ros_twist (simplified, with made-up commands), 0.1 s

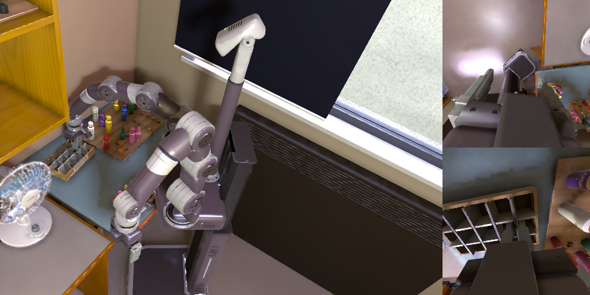R 513 -380 59, -1 0 -100, -47 -88 1, 14. L 252 332 355, 1 0 -100, 59 -81 0, 94. Base. Camera 247 931 1426, -24 -69 -69, -97 12 21

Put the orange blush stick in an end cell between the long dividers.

right_twist: {linear: {x: -0.001, y: -0.003, z: 0.045}, angular: {x: 0.00, y: 0.01, z: -0.04}}
right_gripper: {position: 0.014}
left_twist: {linear: {x: 0.000, y: 0.000, z: 0.000}, angular: {x: 0.00, y: 0.00, z: 0.00}}
left_gripper: {position: 0.094}
cmd_vel: {linear: {x: 0.000, y: 0.000}, angular: {z: 0.00}}
